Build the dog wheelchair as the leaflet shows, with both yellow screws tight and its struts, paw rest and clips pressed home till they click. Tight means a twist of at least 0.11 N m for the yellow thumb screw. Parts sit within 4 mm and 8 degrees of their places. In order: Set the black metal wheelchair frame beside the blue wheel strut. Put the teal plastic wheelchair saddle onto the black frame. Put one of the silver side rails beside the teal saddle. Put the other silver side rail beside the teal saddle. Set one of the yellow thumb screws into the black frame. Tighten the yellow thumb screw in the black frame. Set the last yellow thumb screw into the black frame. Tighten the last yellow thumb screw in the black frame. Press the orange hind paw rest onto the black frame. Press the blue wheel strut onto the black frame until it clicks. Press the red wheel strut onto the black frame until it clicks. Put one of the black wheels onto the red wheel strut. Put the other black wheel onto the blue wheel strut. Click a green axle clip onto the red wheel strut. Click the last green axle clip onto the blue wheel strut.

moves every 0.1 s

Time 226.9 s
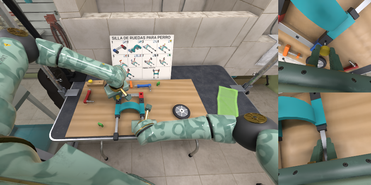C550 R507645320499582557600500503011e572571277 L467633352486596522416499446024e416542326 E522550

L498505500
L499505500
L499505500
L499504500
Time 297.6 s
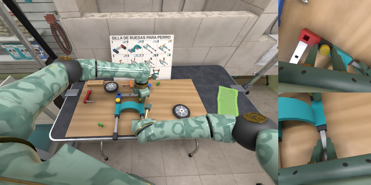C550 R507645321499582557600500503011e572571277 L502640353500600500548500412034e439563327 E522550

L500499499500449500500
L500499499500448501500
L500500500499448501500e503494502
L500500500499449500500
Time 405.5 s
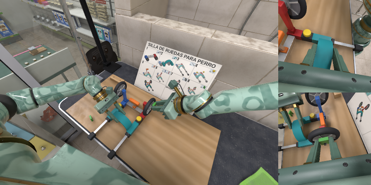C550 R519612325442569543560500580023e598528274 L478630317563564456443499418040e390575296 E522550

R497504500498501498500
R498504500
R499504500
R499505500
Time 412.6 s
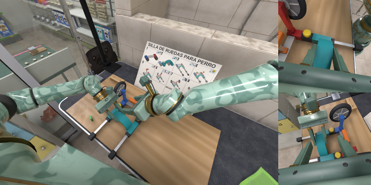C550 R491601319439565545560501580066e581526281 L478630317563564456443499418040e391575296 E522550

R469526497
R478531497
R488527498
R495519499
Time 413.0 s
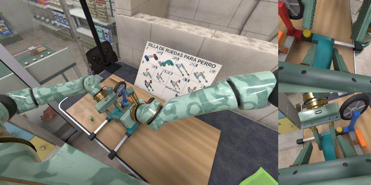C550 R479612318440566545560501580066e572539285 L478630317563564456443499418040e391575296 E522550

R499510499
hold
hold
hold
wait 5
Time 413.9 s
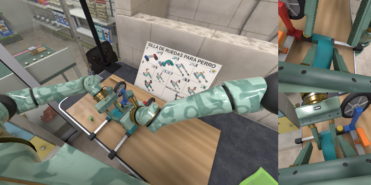C550 R479616318440565545560500580066e572542285 L478630317563564456443499418040e391575296 E522550

L500500499500500500517
hold
hold
hold
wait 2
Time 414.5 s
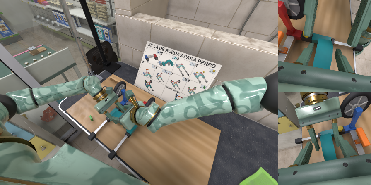C550 R479616318440565546560500580066e572542285 L478630317563564456443499418057e390575296 E522550

Le501504497
Le503512492
L500500500e505519488
Le506521487
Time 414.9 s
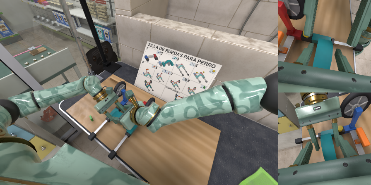C550 R479616318440565546560500580066e572542285 L478630317563564456443499418057e392580293 E522550

Le508522486
L500499500e510522486
L499500500e509518488
Le505510493
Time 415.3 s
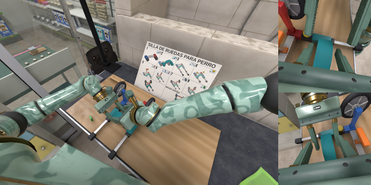C550 R479616318440565545560500580066e572542285 L478630317563564456443499418057e395589287 E522550

hold
hold
L499494501
L497488503
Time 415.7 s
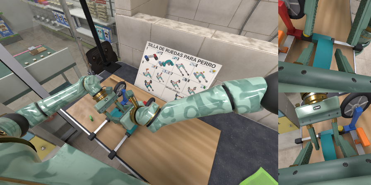C550 R479616318440565545560500580066e572542285 L477629317563564456443499418057e396589287 E522550

L494480504501500501500
L491475505
L488476505500497500500
L485481505500494500500
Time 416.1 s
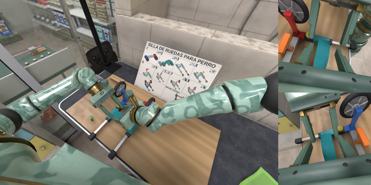C550 R479616318439565545560500580066e572542285 L474621319562565457443499418057e392584288 E522550

L481491503500490500500
L479500501500486500500e482496473
L478505500500483500500
L477507500500483500500
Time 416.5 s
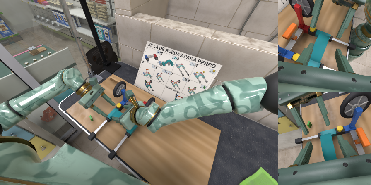C550 R479616318439565545560500580066e572542285 L465618321570565471462499408057e384581278 E522550

L476507500500483500500
L476507501500482500500
L476507501500482500500
L476507500500483500500
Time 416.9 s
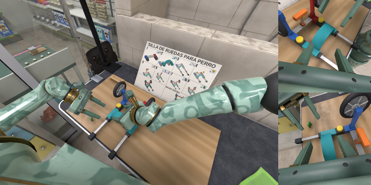C550 R479616318439565545560500580066e572542285 L456621321575565488484500401057e380581262 E522550

L476507500500483500500
L475508501501482500500
L475508501501482500500
L475507500500483501500
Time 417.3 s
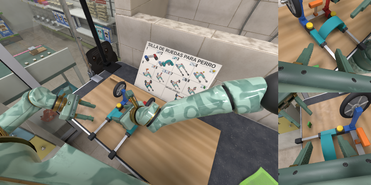C550 R479616318439565545560500580066e572542285 L444625321576564511514500401057e381583246 E522550

L475507500500483501500
L475507501500482500500
L475507501500483500500
L477506500500485500500e513506476
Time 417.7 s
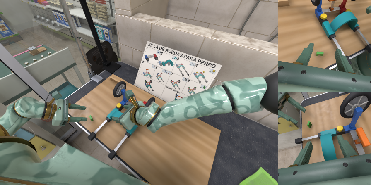C550 R479616318439565545560500580066e572542285 L433628322570564530539500408057e385585233 E522550

L482504500500488500500
L489503500500492500500
L495502500
hold
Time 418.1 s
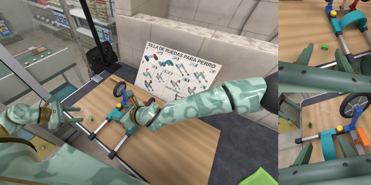C550 R479616318440565546560500580066e572542285 L427630322566564538550500414057e388587228 E522550

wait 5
L501499500
hold
hold
hold
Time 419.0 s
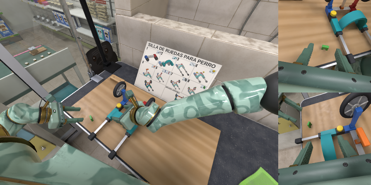C550 R479616318440565545560500580066e572542285 L427630322566564538550500413057e388587228 E522550

R499505501 L505506499501498500494
R498512502501499501500 L510513499
R497519503 L513520501500498500500
R496523505501499501500 L512524504
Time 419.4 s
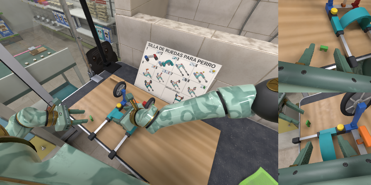C550 R478623320439564545560500580066e571547285 L432636322565564540552501415051e391590228 E522550

R495521505 L509522504
R495516504 L507518503
R496511503 L505512502
R498507501 L503508501
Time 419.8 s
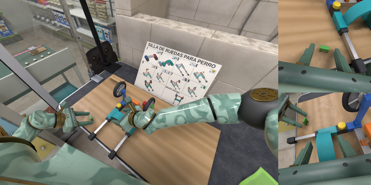C550 R476629321438564545559500581066e569554284 L434643324565564540552500415051e394593230 E522550

R500503501
R500501500
hold
hold
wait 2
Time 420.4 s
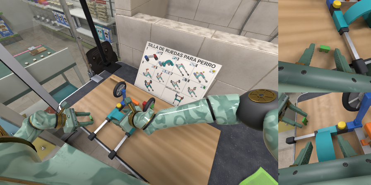C550 R476630321438564545559500581066e568555284 L435644324565564540552501415051e394594230 E522550

R500499500500500500460 L500500500500500500460
R500499500500500500460 L500500500500500500460
R500500500501500500460 L500499500500500500460
R500500500501500500490
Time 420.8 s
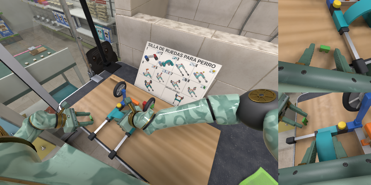C550 R476630321438564546559500581039e568555284 L435644324565564540552500415051e394594230 E522550

R500500500500500500490
R500500500500500500490 L500500500500500500460
L500500500500500500477
hold
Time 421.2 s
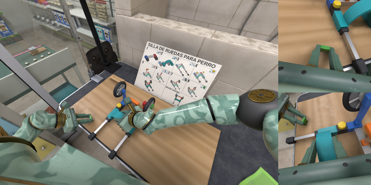C550 R476630321438564546559500581039e568555284 L434644324565564540552500415023e394594230 E522550

hold
hold
L500495500
L500487500
L501476500500501500500e494495499
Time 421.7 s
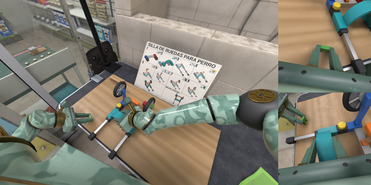C550 R476630321438564546559500581039e568555284 L434641324565564540553501415023e393593230 E522550

L503466501500503500500e490492503
L505458504500506500500e484488511
L507455507500509500500e480486520
L510459510500512499500
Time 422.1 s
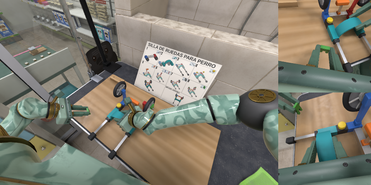C550 R476630321438564546559500581039e568555284 L436624326568565535546501411023e387588234 E522550

L513466514500514499500
L517474518500516499500
L519481520500518500500
L520488522500518500500
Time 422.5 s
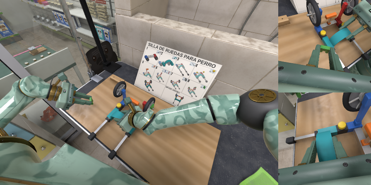C550 R476630321438564546559500581039e568555284 L443612333574565518523500403023e380582254 E522550

L521493523500518499500
L521496523500518499500e505489554
L520498524501518500500e511491553
L520500524501518500500e517493552
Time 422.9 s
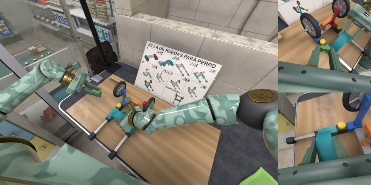C550 R476630321438564546559500581039e568555284 L452610343576564497496500400023e381577278 E522550

L519500524500518500500e524497549
L519500524500518500500
L519500523501518500500
L519500522501518500500
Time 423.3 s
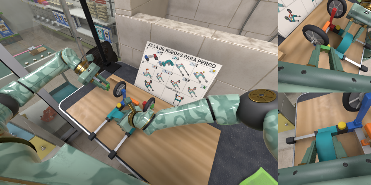C550 R476630321438564546559500581039e568555284 L459611353573564476469500405023e393576299 E522550

L518500521500518500500
L516499519501517500500
L512499516501516500500
L508498510501512501500
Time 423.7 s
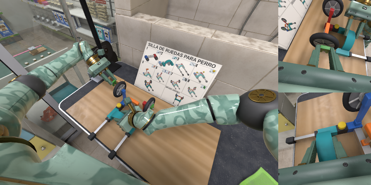C550 R476630321438564546559500581039e568555284 L465611361565564458446500416023e410571315 E522550

L505498506501508501500
hold
L500499501500501500500
hold
